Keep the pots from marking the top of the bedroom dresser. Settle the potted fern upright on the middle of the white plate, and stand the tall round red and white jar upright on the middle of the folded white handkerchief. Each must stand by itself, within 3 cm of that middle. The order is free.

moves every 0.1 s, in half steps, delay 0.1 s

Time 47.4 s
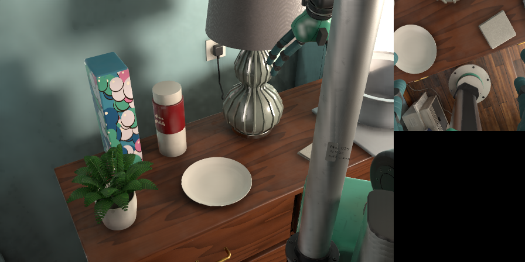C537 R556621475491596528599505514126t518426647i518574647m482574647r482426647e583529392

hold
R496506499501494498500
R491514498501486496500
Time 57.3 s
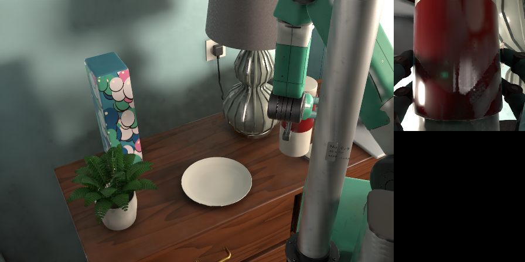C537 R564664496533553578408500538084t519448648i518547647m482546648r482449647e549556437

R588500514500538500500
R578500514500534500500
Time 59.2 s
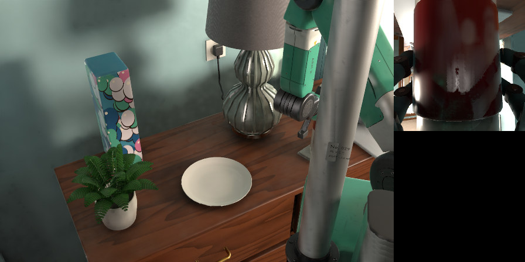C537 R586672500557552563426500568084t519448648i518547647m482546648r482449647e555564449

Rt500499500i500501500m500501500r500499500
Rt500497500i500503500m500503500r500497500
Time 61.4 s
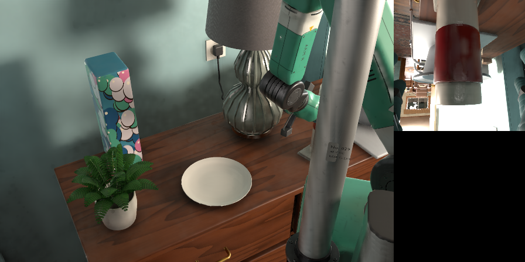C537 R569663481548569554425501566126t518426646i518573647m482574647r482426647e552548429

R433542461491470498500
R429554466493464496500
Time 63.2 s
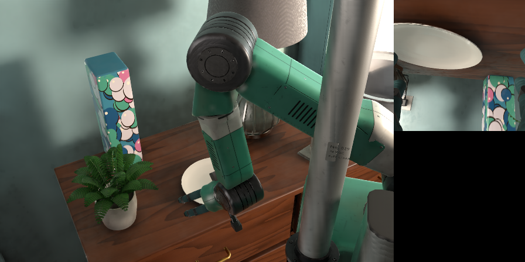C537 R497695441475570567412511455126t518426646i518573647m482574647r482426647e506576401

R428506455508464515500
R428502455508464518500
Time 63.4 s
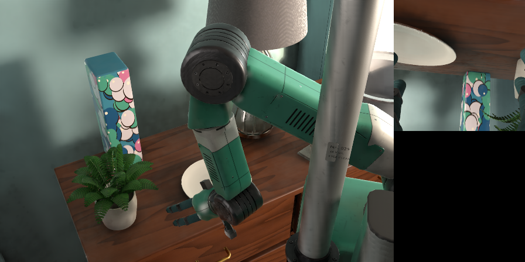C537 R490696436463567565418509444126t518426646i518573647m482574647r482426647e503579397

R431496457508466518500
R434494460509468521500
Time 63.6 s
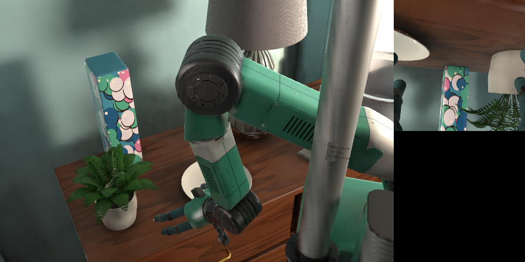C537 R482696431451562561425507434126t518426646i518573647m482574647r482426647e501582395

R434496470507472519500
R436500482506478518500
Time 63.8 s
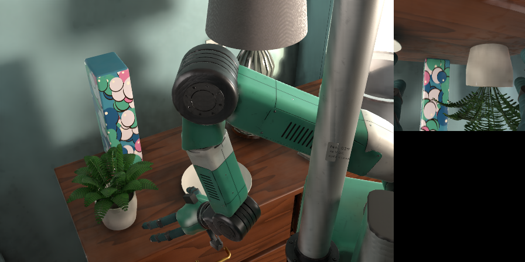C537 R474695427440556557433504426126t518426646i518573647m482574647r482426647e499585393

R443504499504484514500
R453508509502490510500
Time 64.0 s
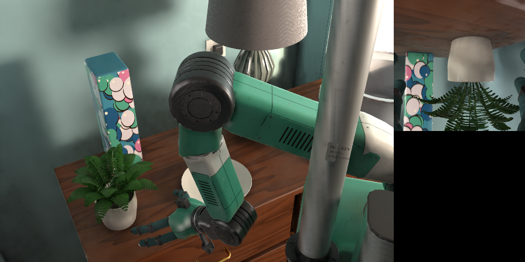C537 R467695425433551553439502421126t518426646i518573647m482574647r482426647e498588393

R466510515
R477508512
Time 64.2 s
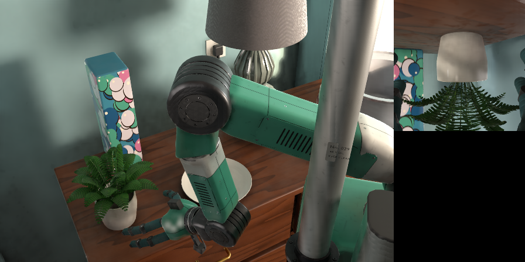C537 R462696425429548551442500419126t518426646i518573647m482574647r482426647e497590395

R489504507
hold
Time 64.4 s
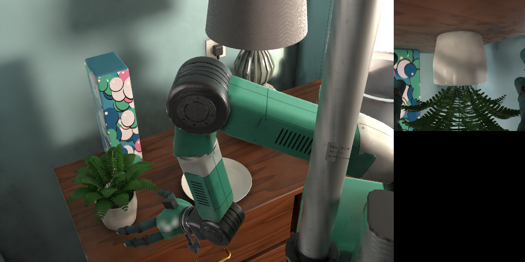C537 R459697427428548551442500418126t518426646i518573647m482574647r482426647e497591396

hold
hold
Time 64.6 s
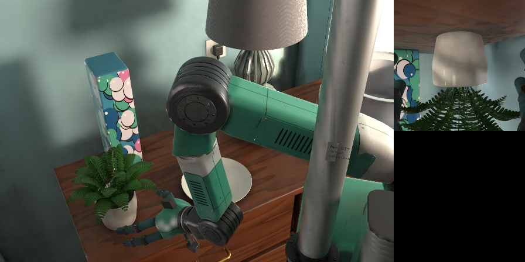C537 R459697427428548551442500418126t518426646i518573647m482574647r482426647e497591397

R495502503
R485504508
R474508515
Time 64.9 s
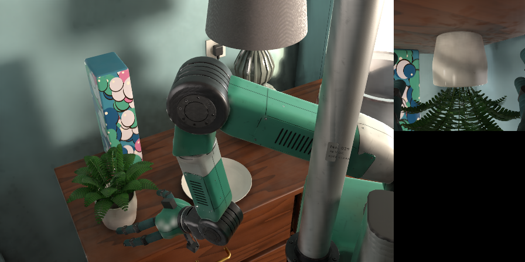C537 R459697427428548551442500418126t518426646i518573647m482574647r482426647e497592397

R465510520
R456508523
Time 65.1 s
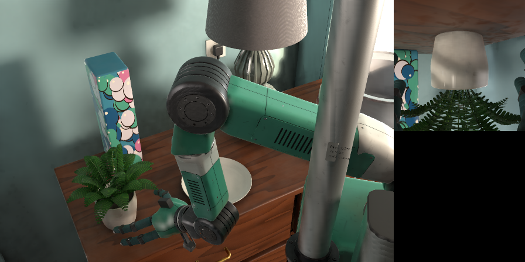C537 R456698429428548551442500418126t518426646i518573647m482574647r482426647e497592398

R453506528m500499500
R453504531
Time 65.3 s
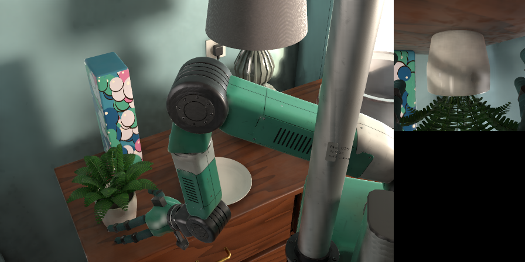C537 R452699431428548551442500418126t518426646i518573647m482574647r482426647e497593399

R458502530t500501500i500499500r500501500
R464500524
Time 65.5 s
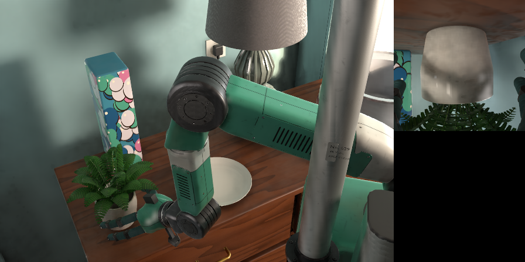C537 R447699434428548551442500418126t518426646i518573647m482573647r482426647e497594401

R472498521m500499500
R480500514t500501500r500501500
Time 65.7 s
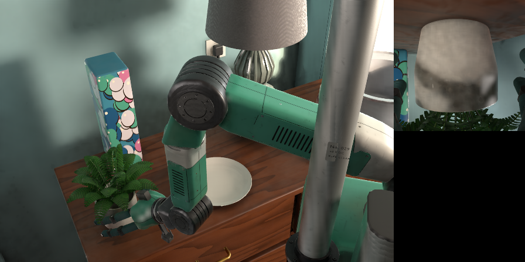C537 R443699437428548551442500418126t518427646i518573647m482573647r482427647e497594403

R488500508
hold
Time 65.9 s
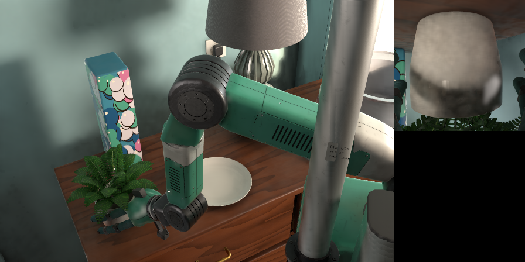C537 R440699439428548551442500418126t518427646i518572647m482572647r482428647e497594404

hold
Rt500506500i500495500m500494500r500506500
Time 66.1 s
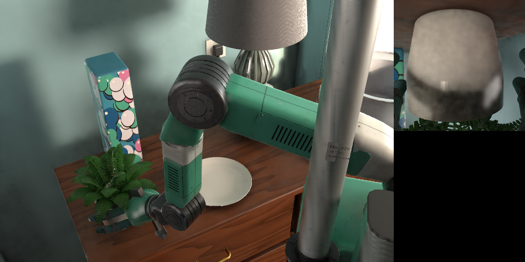C537 R440699439428548551442500418126t518428646i518572647m482572647r482428647e497595404

Rt500512500i500489500m500488500r500512500
Rt500511500i500490499m500489500r500511500
Rt500508500i500490499m500489500r500511500
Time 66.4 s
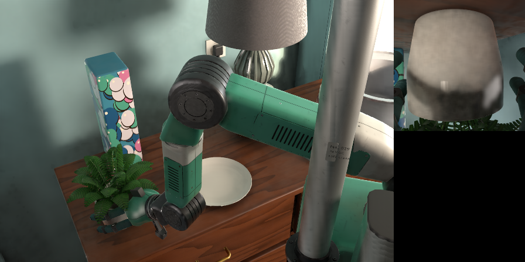C537 R440699439428548551442500418116t518434647i518567647m482565647r482435647e497595404

Rt500505500i500490500m500496500r500498500
Rt500505500i500495500m500496500
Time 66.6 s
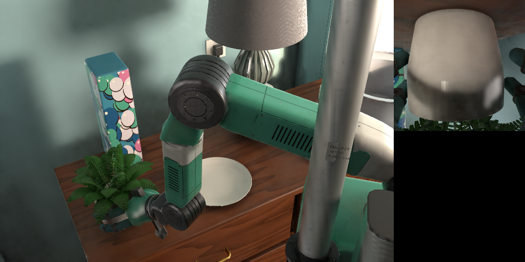C537 R440699439428548551442500418103t518441647i518560647m482559647r482439647e497595404

Rt500505500i500495500m500496500
Rt500494500
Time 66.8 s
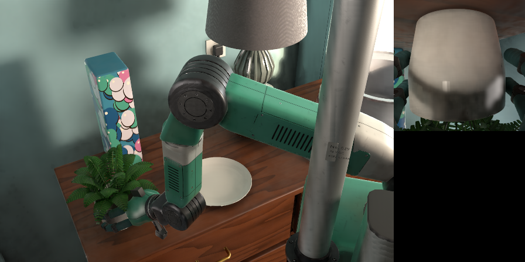C537 R440699439428548551442500418096t518443647i518555647m482557647r482437647e497595404

Rt500507501i500485500m500486500r500518502
Rt500521501i500468498m500469499r500536501
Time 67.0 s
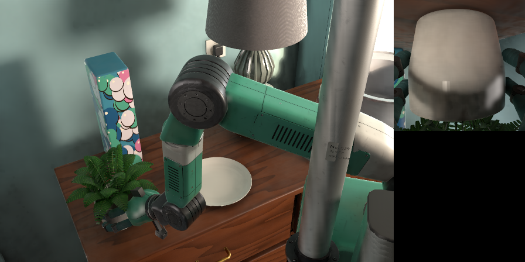C537 R440699439428548551442500418095t518441647i518553647m482554647r482436647e497595404

Rt500532498i500456492m500455493r500549496
R502494501
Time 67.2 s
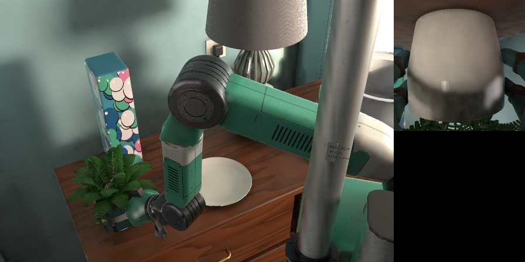C537 R440699439428548550442500418089t518444647i518549647m482552647r482440647e497595404

R500486500
R500470500
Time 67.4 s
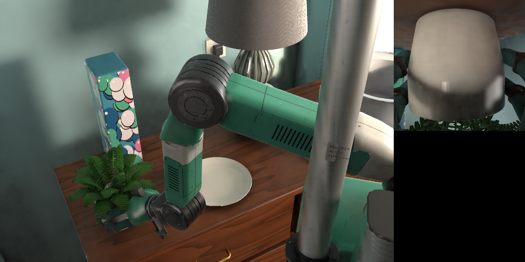C537 R440699439428548550442500418088t519445647i518549647m482552647r482441647e497594404

R500456500
R500448500
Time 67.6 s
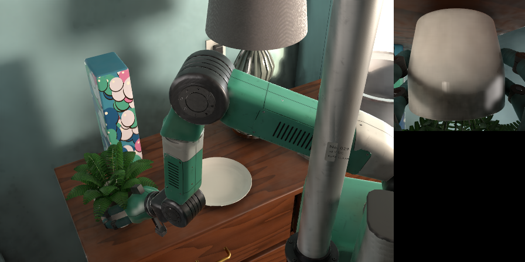C537 R440696439428548550442500418088t519445647i518549647m482552647r482441647e498592404

R500452500
R500464500
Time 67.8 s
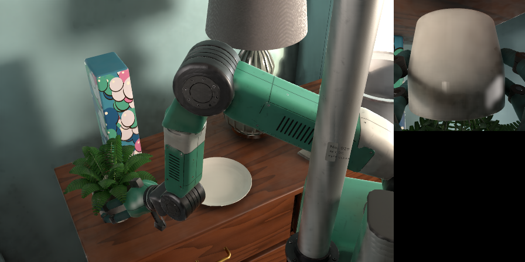C537 R440691439428548550442500418088t519445647i518549647m482552647r482441647e500588404

R501478498
R500488500
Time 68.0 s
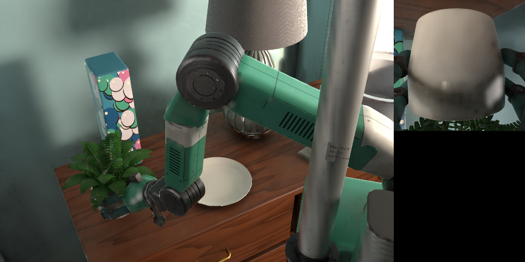C537 R440687439428548550442500418088t519445647i518549647m482552647r482441647e502584403

hold
hold
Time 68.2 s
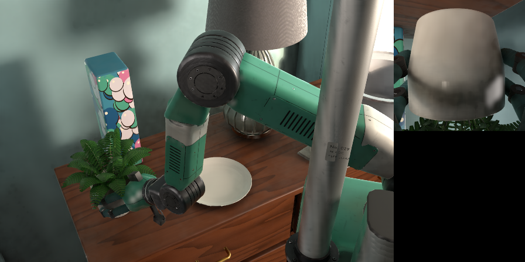C537 R440687439428548550442500418088t519445647i518549647m482552647r482441647e502583403

R512498505500504500500
R526498509500508500500
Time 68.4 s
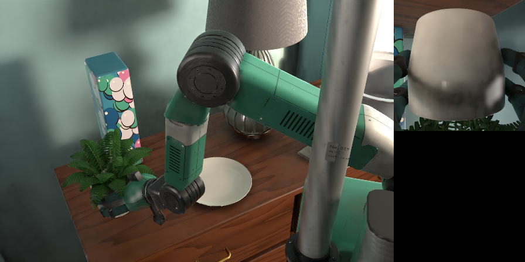C537 R440687439428548551442500418088t519445647i518549647m482552647r482441647e502583403

R547500519500516500500
R568502529502526501500
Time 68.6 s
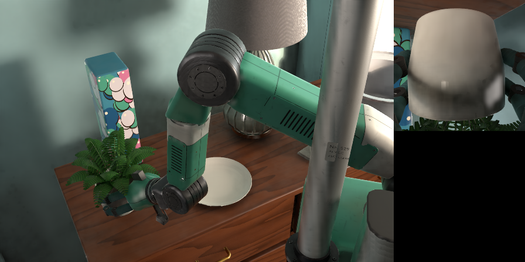C537 R443687441430548553439500421088t519445647i518549647m482552647r482441647e502583403

R584502537502534501500
R596504542500538500500
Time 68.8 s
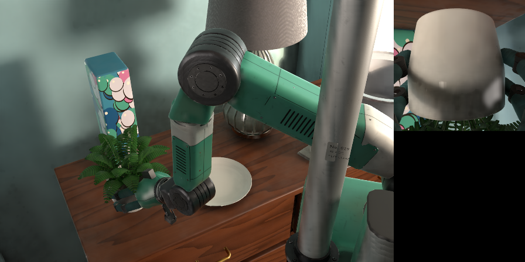C537 R451687444436548560431500427088t519445647i518549647m482552647r482441647e502582404

R601504544500540500500
R603504546501540498500
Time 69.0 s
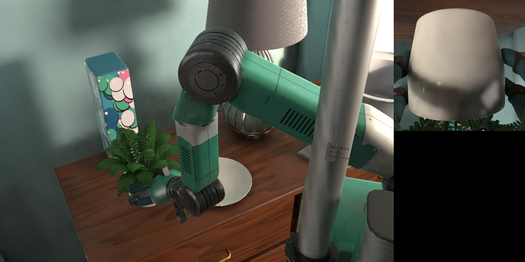C537 R461688449445548568422499437088t519445647i518549647m482552647r482441647e503582404

R602504547501540498500
R600504546500540500500
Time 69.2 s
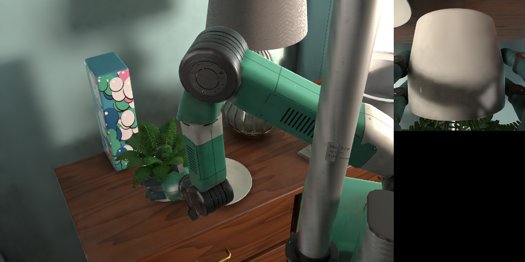C537 R472688454455548575414500449088t519445647i518549647m482552647r482441647e503583406

R600504546500542500500
R599504545500540500500
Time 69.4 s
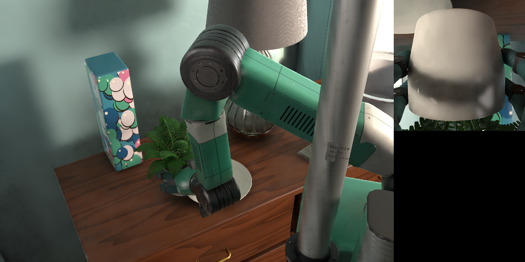C537 R483689459466548581408500462088t519445647i518549647m482552647r482441647e503583408

R590504540500536500500
R579504536501532498500
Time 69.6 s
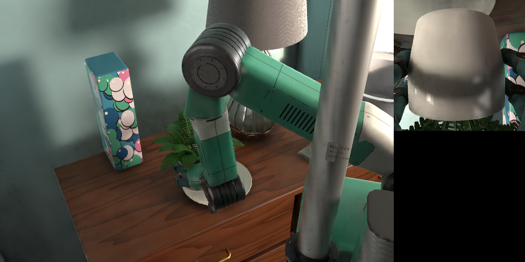C537 R493690464478548585403500475088t519445647i518549647m482552647r482441647e504583411

R556502527501522498500
R537500516500514500500
